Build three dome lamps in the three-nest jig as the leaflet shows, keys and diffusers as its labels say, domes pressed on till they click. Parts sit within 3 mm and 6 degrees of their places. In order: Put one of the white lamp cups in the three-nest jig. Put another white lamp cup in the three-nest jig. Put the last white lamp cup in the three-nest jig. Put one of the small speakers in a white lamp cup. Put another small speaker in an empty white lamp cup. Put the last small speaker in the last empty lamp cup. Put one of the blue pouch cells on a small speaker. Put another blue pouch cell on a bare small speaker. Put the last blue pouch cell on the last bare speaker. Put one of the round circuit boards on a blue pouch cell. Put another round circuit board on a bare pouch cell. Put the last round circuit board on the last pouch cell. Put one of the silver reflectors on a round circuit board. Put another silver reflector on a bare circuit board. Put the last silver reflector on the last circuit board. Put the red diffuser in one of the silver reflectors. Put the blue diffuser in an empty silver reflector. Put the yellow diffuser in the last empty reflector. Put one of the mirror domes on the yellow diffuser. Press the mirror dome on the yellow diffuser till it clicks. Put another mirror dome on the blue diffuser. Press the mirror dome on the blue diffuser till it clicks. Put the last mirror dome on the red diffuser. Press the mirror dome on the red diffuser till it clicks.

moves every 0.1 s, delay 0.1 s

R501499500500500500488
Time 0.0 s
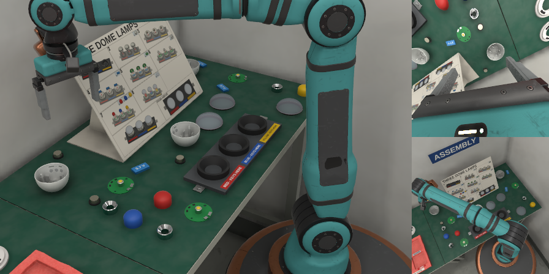C534 R423648494500600500424500435110

R499503499
R494509499
R488520498
R482530497
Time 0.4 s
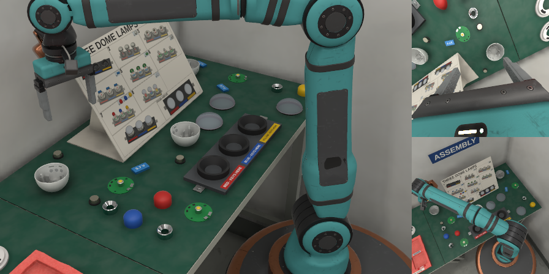C534 R421651494500600500424500435098

R478541496
R474549495500501500500
R473552496
R474550496
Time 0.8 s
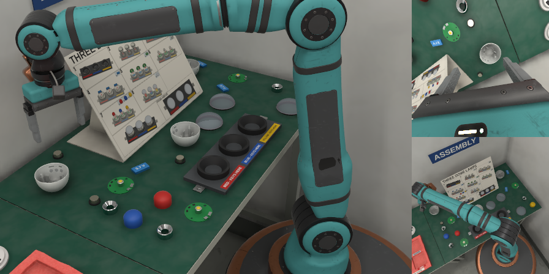C534 R413666493501600500423500436098

R480542497
R486533498
R493524499
R497516499
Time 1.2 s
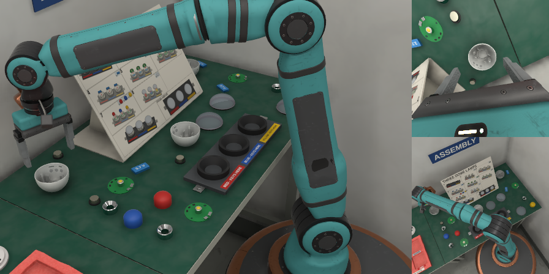C534 R405682492501600500423501436098

R500509500
hold
R502500500
hold
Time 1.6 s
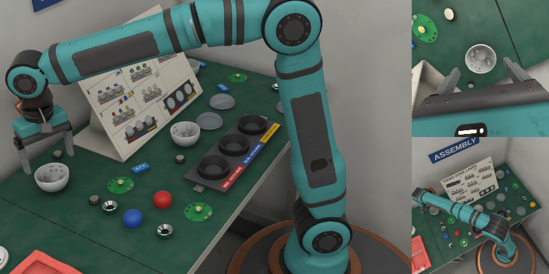C534 R405685492501600500423500436098

hold
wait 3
R502497500
hold
R502497500
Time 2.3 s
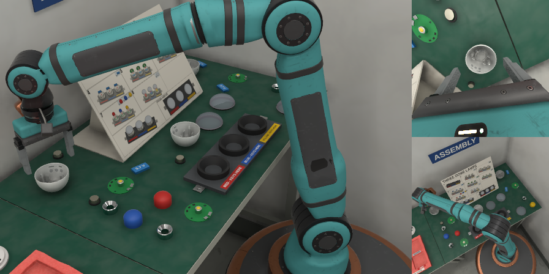C534 R405684492500600500423500436098

hold
hold
R501505500500500501500
R501513500
R501522500
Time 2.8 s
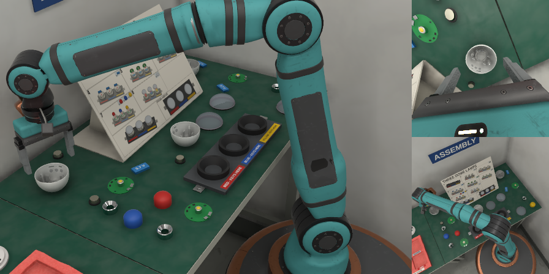C534 R405686492500600500423500436098

R500526499
R500522499
R501516499
R502507500
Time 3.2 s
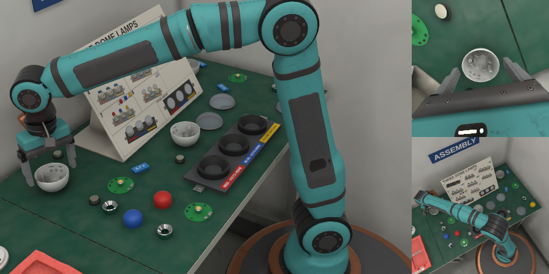C534 R405695491500600500423500436098

hold
hold
hold
R501499500500501500476
hold
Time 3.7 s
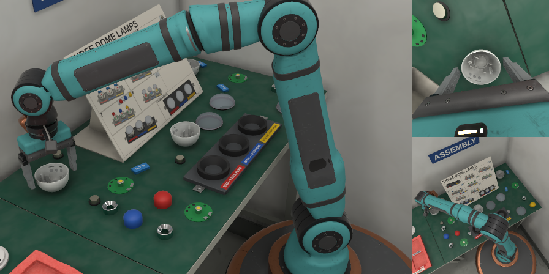C534 R405695491500600500423500436096

hold
hold
R501496500
R502490500500500501496
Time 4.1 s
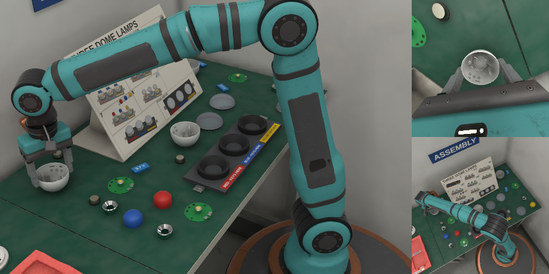C534 R405695491500600500423500437077

R508486499501503501500
R517485499503507503500
R531486499506512504500
R544486500508517505500
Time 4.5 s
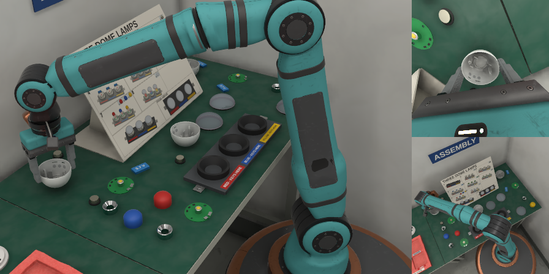C534 R410691491497600503418500442076

R554485502509522505500
R560486507509525504500
R562487513507527503500
R563488520504528501500
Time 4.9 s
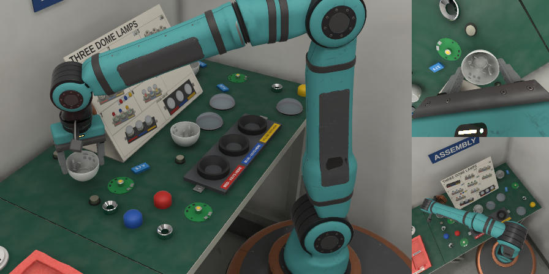C534 R430687493494599515405499468076

R562490526501528500500
R560492531498528499500
R558494533497528499500
R557495534496528499500
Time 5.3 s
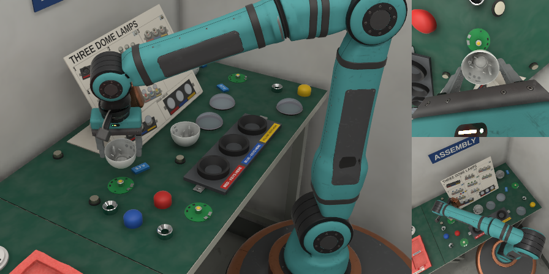C534 R448684501499599516400499498076

R558495534497528500500
R558495534497527500500
R558495534497527500500
R557496534496527501500
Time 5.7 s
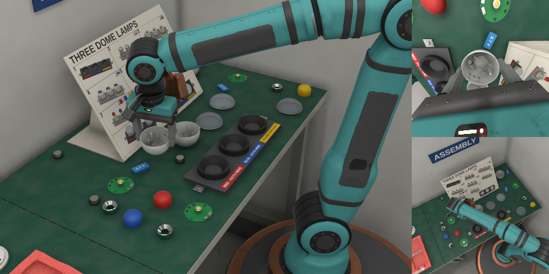C534 R471683514503599510407499536076

R556496535497528501500
R557496535497528501500
R556497535498528501500
R556497535498527502500
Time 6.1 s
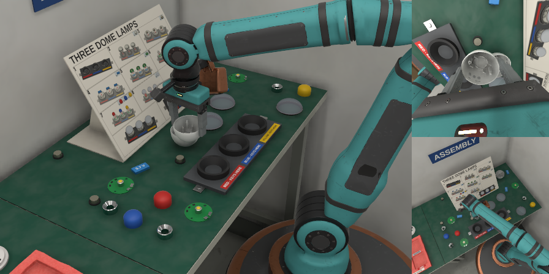C534 R491682527503600505424500565076

R555498534498527502500
R554498534499527502500
R552499533499526501500
R550499532499525501500
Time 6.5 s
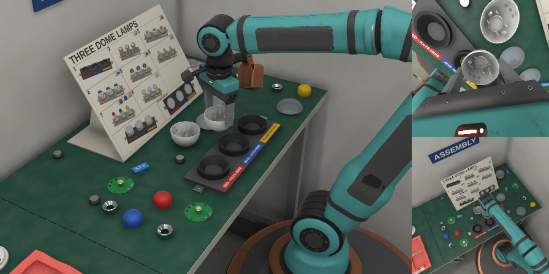C534 R510682538501600501450500587076

R547499530499523501500
R542498528500521501500
R536498524500518500500
R526501518501514500500
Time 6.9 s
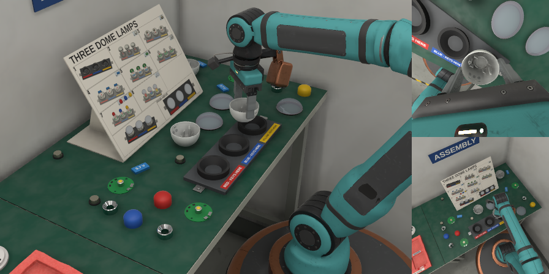C534 R526682548499600500475500597076

R517505512500509500500
R508507506
R503507503
R501505501
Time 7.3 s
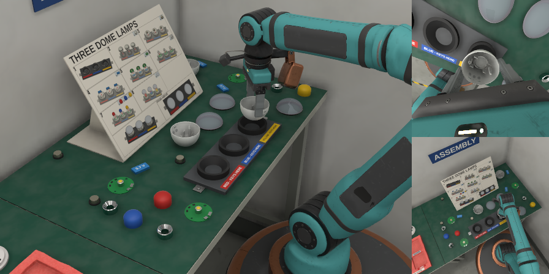C534 R530684551499600500482500598076

hold
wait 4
R499500500
hold
hold
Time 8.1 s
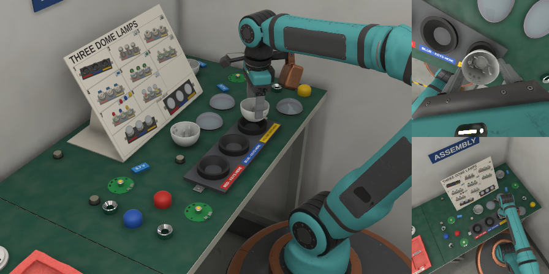C534 R530685551499600500482500598076

hold
R499500499
R498506500500500499500
R497513501
R498517501500499499500
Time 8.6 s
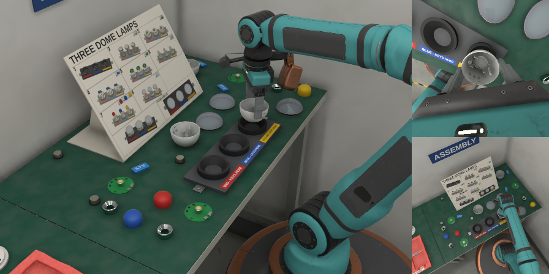C534 R530686551500600500482500598076

R499516501
R500512500
R500510500
hold
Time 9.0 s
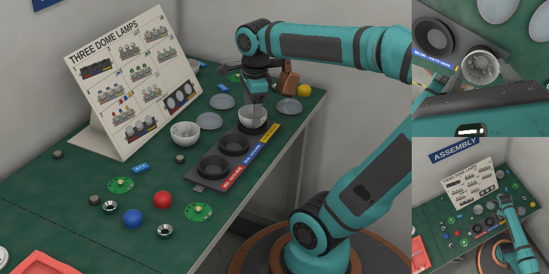C534 R529692552501600500481500598076

hold
hold
R500501499500500500516
hold
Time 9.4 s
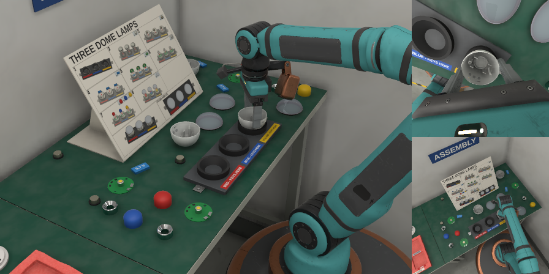C534 R530692552501600500481500598076

hold
hold
R500495500
R500487500
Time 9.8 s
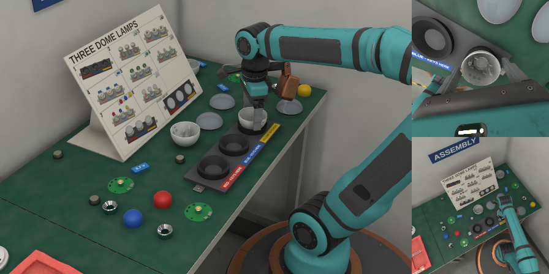C534 R529693552501600500481500598092

R499482502501500500500
R497482506
R493487514500501501500
R487491524
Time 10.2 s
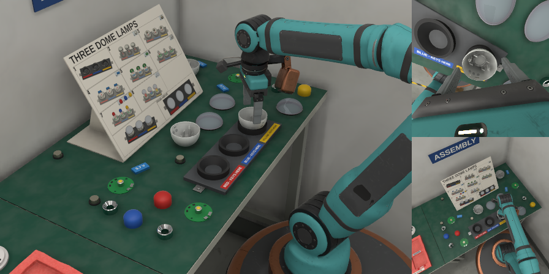C534 R528687554500600500482500598092

R480493535499502503500
R473492546499502506500
R470491553499502508500
R469490556499502509500
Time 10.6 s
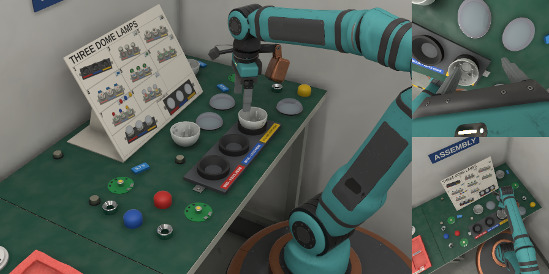C534 R520684568494600499484500599092

R469491557499501509500
R470493558499500509500
R472494559499499507500
R473495559500498505500
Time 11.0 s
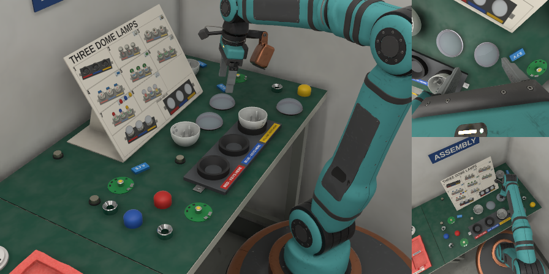C534 R509682589484599497484501599092

R474496559501497502500
R474498559501496500500
R475498559501496498500
R477499560501495498500
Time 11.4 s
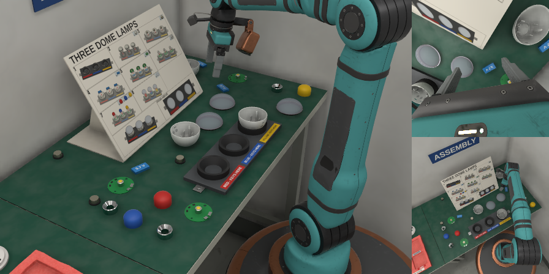C534 R500681611484599496480500598092

R476500558502495496500
R474502554502495493500
R470503545503495491500
R470502532504495490500
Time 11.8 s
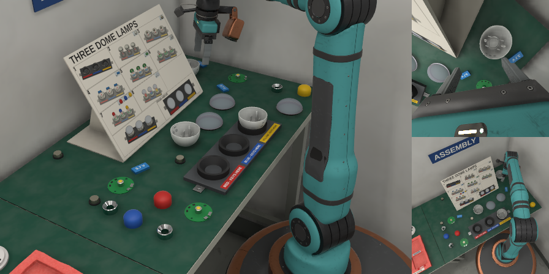C534 R491682631492600497473501596092

R474501519504495491500
R481499506503495494500
R489502500501495498500
R495505498
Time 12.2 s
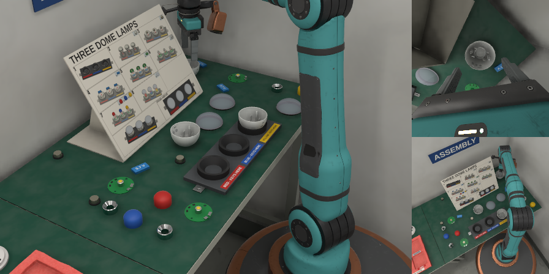C534 R484683636500600500467500595092

R499507499
hold
hold
hold
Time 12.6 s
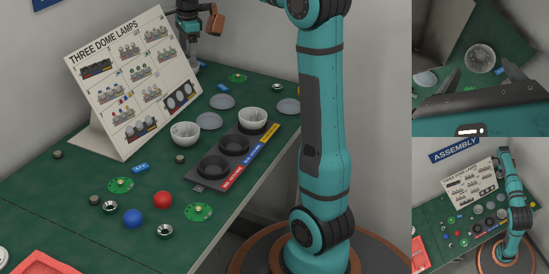C534 R483685636500600500466500594092

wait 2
R500506499500500500506
R499513499
R499522499500501499500
R499525499
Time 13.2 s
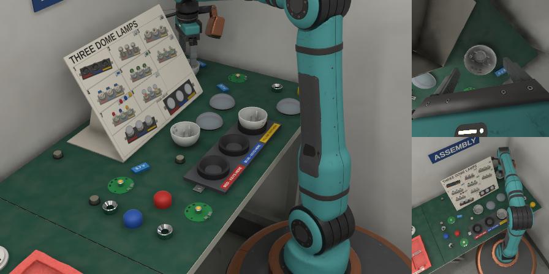C534 R483688636500600500466500594098

R500522499
R500515499
hold
R500502499
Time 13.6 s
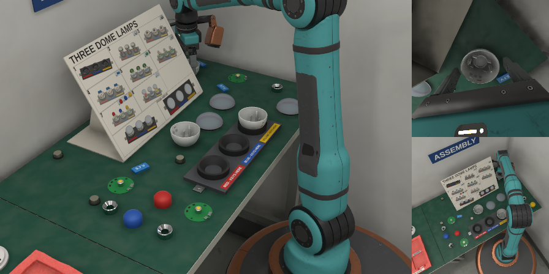C534 R483695636500600500467500594098

hold
hold
R500499499500500500476
hold
hold
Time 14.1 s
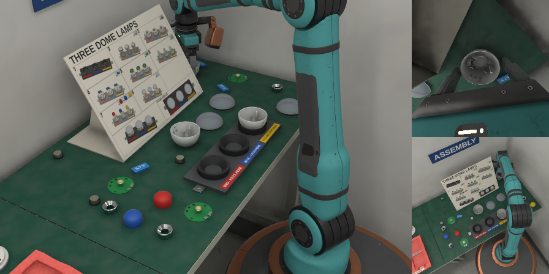C534 R483696636500600500467500594079

hold
R501495499
R502490499500500501500
R507485498500501502496
R514484495499504505500
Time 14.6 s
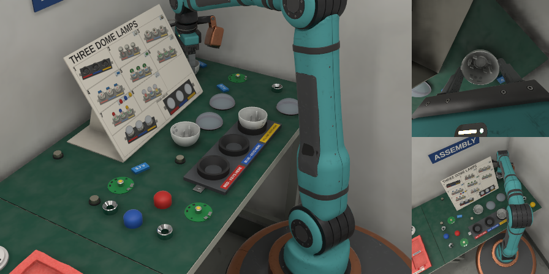C534 R483694636500600500467500594077

R525484488498506507500
R535484479497509510500
R539483468497509509500
R538483456498508507500
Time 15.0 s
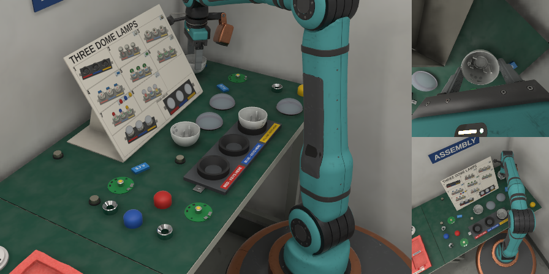C534 R492689631491600498475500597077

R532485447499505503500
R525487441
R519490438500501498500
R515491437500500497500
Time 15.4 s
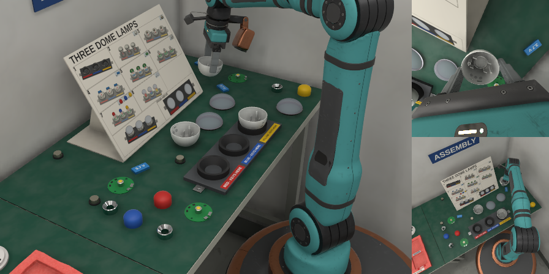C534 R503684612486599498481500598077

R513493435501500496500
R512494435501500496500
R511495434501501496500
R510497435500501496500
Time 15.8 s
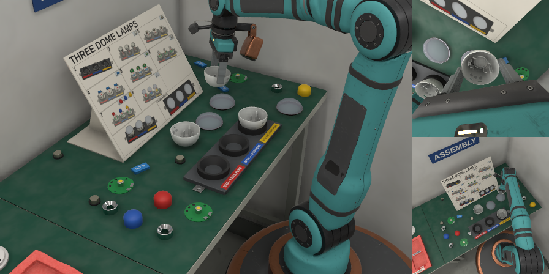C534 R507682589491600499481499598077

R509498434500502496500
R509499435499503496500
R509499434500504497500
R509500435499504498500
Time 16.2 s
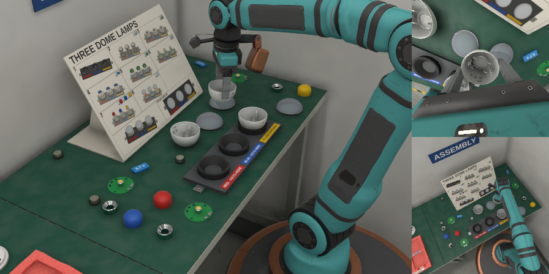C534 R510681566496600500484499599077

R509500434500504498500
R510499435499505498500
R510499439499505498500
R510499446499504499500
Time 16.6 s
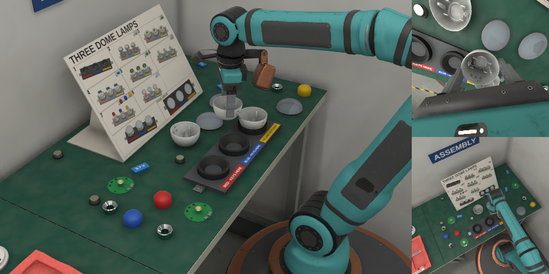C534 R513681543498600501490499600077

R507500458499503499500
R505503470499502499500
R503506482
R501508491
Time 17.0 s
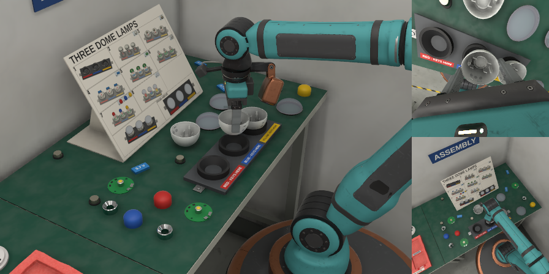C534 R515682530500600501494499600077

R500507497
hold
hold
hold
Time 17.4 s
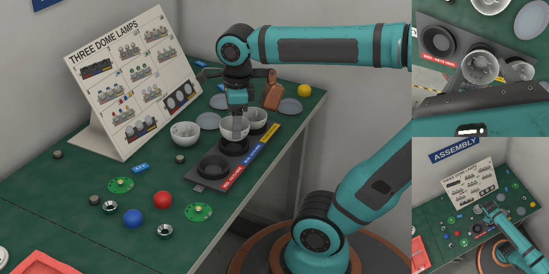C534 R516685527500600500494500600077

R500506500
R500513500500500499500
R500518499
R499517499
